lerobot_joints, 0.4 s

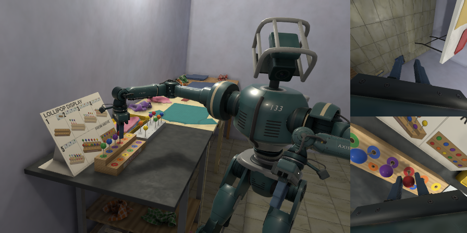R joints -53 85 54 87 -93 92 14, 344 -593 111, 0 0 -100, -36 -93 0, 30. L joints 95 65 -89 141 62 -83 -12, 409 217 182, 57 0 -82, 82 1 57, 28. Torso joints 353. Base. Camera 1122 424 659, -72 -62 -33, -67 74 7
{"right_j1.pos": -52.6, "right_j2.pos": 84.9, "right_j3.pos": 54.5, "right_j4.pos": 87.5, "right_j5.pos": -93.0, "right_j6.pos": 91.5, "right_j7.pos": 14.3, "right_grip.pos": 28, "left_j1.pos": 95.0, "left_j2.pos": 65.4, "left_j3.pos": -89.3, "left_j4.pos": 140.9, "left_j5.pos": 61.5, "left_j6.pos": -83.1, "left_j7.pos": -12.4, "left_grip.pos": 26, "t1.pos": 353.1, "forward.pos": 0.0, "left.pos": 0.0, "turn_left.pos": 0.0}

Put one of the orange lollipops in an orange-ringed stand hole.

{"right_j1.pos": -52.3, "right_j2.pos": 84.9, "right_j3.pos": 54.7, "right_j4.pos": 87.5, "right_j5.pos": -93.1, "right_j6.pos": 92.1, "right_j7.pos": 14.3, "right_grip.pos": 37, "left_j1.pos": 95.0, "left_j2.pos": 65.4, "left_j3.pos": -89.3, "left_j4.pos": 140.9, "left_j5.pos": 61.5, "left_j6.pos": -83.1, "left_j7.pos": -12.4, "left_grip.pos": 26, "t1.pos": 353.1, "forward.pos": 0.0, "left.pos": 0.0, "turn_left.pos": 0.0}
